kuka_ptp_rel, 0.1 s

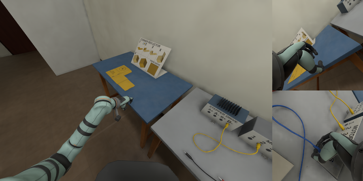R joints -24 58 39 72 106 -107 -49, 136 -701 37, -35 -30 -89, 67 58 -46, 2, tips 16 28 90, 17 47 91, 5 38 52. L joints 20 19 -23 117 50 -80 24, 456 64 104, 23 -18 -96, -75 60 -29, 14, tips 14 -21 90, 15 -58 91, 5 -37 62. Torso joints 317. Base. Camera 104 1 598, 70 3 -71, 4 -100 0

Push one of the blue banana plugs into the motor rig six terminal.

R: PTP_REL {A1 0.05, A2 0.03, A3 0.02, A4 -0.15, A5 0.00, A6 -0.02, A7 -0.10}
R: GRIP(0.0)
L: GRIP(14.1)
